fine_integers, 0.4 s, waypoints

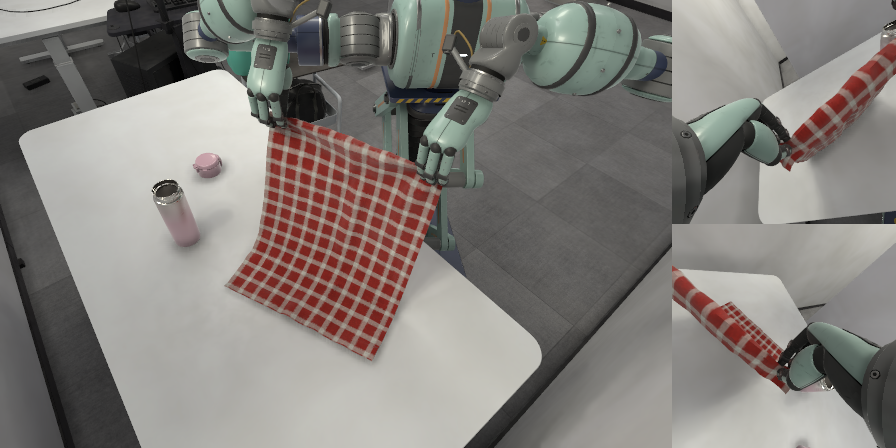R 334 -398 311, -16 7 -98, 93 -33 -18, 0, tips 16 46 121, 22 57 125, 4 54 124, -12 52 122. L 489 -142 305, 0 1 -100, -73 69 1, 0, tips 16 -45 122, 22 -57 126, 4 -53 124, -12 -50 122. Camera 960 -335 740, -64 5 -77, 5 100 2
33412,-39814,31099,-24423,-17201,1361,0,1574,4573,12108,2176,5743,12495,357,5415,12381,-1245,5231,12204,48869,-14197,30535,12448,-28837,-144,0,1611,-4461,12217,2213,-5669,12562,391,-5280,12446,-1232,-5040,12179

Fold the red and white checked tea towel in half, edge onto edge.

32632,-43676,39701,-23635,-19700,611,0,1768,5869,11525,2037,4433,11973,395,5063,12214,-1245,5217,12200,43739,-15932,39199,14733,-27728,-119,0,1602,-4952,12121,2087,-4973,12361,385,-5178,12453,-1232,-5031,12180
